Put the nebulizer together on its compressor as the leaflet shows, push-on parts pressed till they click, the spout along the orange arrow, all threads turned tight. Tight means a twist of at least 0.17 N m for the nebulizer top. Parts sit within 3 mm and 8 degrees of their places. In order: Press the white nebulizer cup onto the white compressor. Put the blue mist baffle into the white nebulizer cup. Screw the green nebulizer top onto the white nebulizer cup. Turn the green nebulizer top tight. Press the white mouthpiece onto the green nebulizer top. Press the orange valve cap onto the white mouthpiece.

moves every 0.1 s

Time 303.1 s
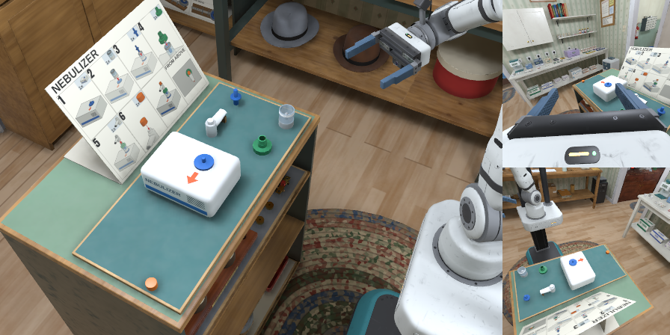C553 R560697464414514450451507587110e616631422

R500501500500500500460
R498504502500501498460
R495508505500501495461
R488516510501503489500
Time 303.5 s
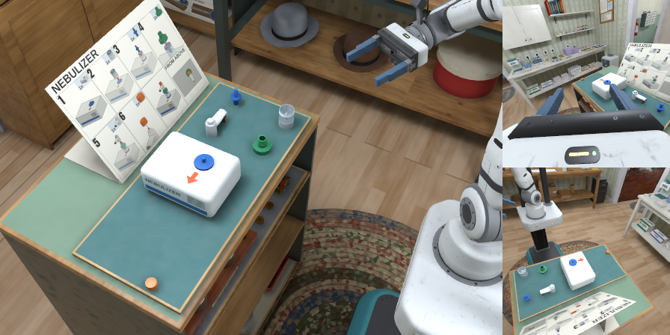C553 R558699466415518451452509587084e616631423

R480526516501506483500
R474534521502509478500
R471540525502511474500
R469543528503514473500
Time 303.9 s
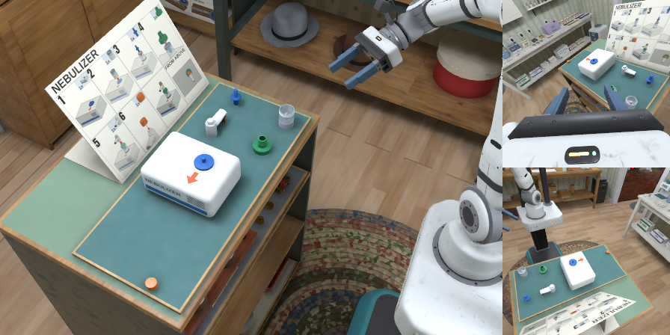C553 R547713475420547462468521593067e612631424

R469543529504516473500
R470543529505518474500
R470542530506520476500
R470542530507521477500
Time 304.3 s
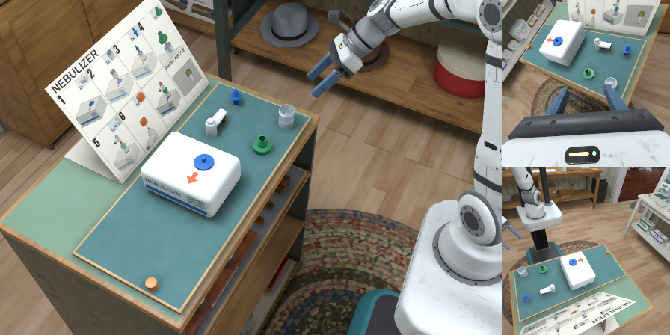C553 R535731487436575485501521598067e605633427

R471542530508522478500
R473539527509521481500
R477535524509520484500
R483527518508516489500
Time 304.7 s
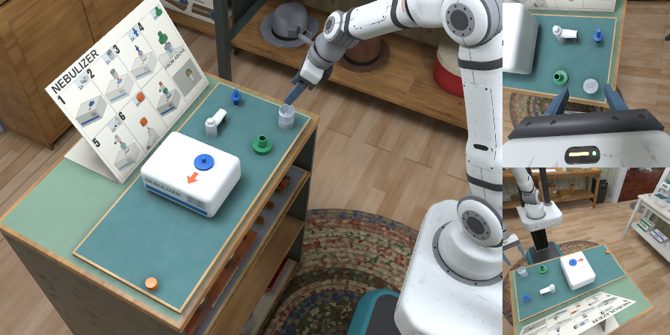C553 R524747498457590509532506594067e593638431

R489519512506510493500
R495511506503505496500
hold
R500502500501501500500
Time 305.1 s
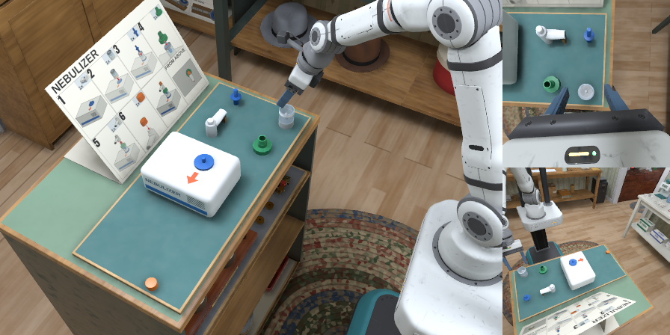C553 R522750500463592515539500592067e588640433

hold
hold
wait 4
R501502500
hold
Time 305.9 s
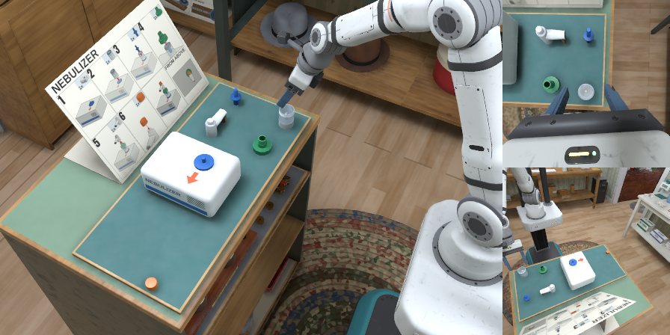C553 R522750500463591516539500592067e588640433

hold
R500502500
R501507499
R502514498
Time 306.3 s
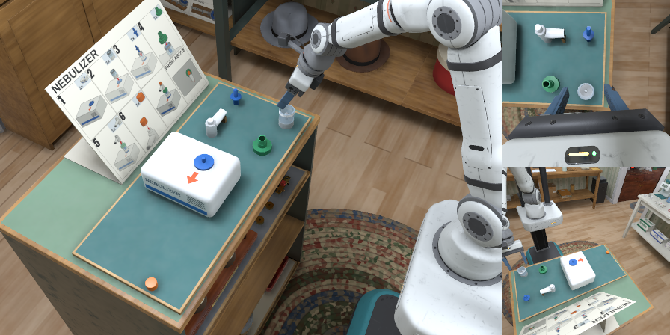C553 R523752500463591516539500592067e588640433

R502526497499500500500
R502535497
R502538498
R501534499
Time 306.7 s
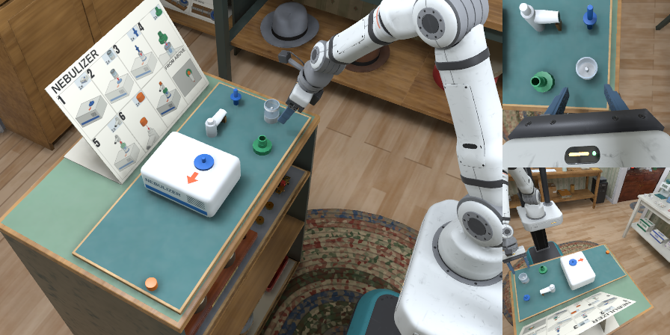C553 R523766499463591515539500592067e584644438

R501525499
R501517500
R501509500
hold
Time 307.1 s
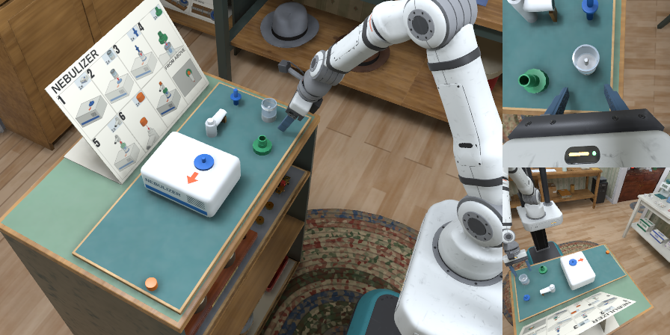C553 R524772499462591515539500592067e581647442

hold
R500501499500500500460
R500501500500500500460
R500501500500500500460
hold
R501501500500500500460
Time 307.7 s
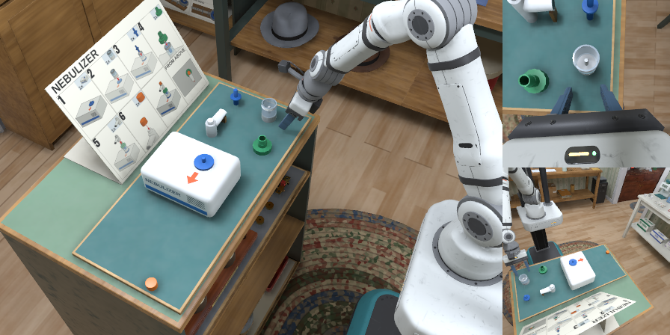C553 R523771499463591515539500592049e581647442

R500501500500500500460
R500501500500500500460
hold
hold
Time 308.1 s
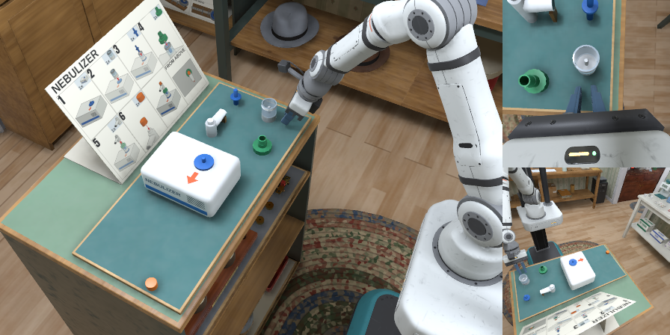C553 R523771499463591515539500592013e581647442

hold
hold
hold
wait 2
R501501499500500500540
